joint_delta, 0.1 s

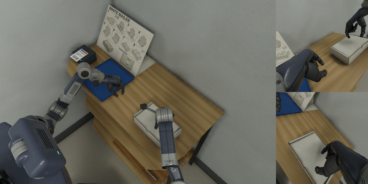R joints 27 96 -79 76 85 -73 31, 574 -55 963, -19 6 -98, 91 38 -15, 31, tips 15 15 125, 15 78 125, 6 44 74, -10 41 66, -21 39 60. L joints 47 56 -36 94 68 -89 6, 542 214 973, 3 -40 -92, -93 32 -17, 7, tips 15 -31 124, 15 -63 125, 6 -43 73, -10 -40 65, -21 -39 59. Torso joints 476. Base. Camera 94 -414 2019, 41 43 -80, 73 -68 0

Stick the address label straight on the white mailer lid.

R497476535430556487340499t500501500i500500500m500500499r500500499l500500500 L560481529526498500450502t500501500i500498500m500500500r500500501l500500501 B500500500
